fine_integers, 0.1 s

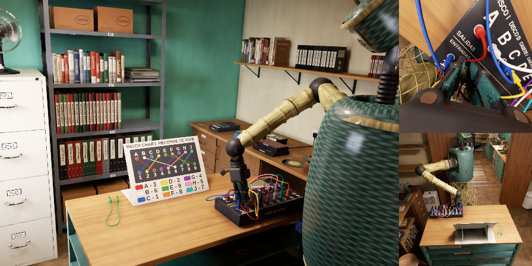R 544 -354 917, -24 -2 -97, 6 -100 0, 13. Camera 12 920 1575, 50 -82 -26, -85 -53 5
54392,-35380,91650,31079,959,-3792,1261

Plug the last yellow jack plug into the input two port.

54408,-35418,90864,31257,969,-2756,0
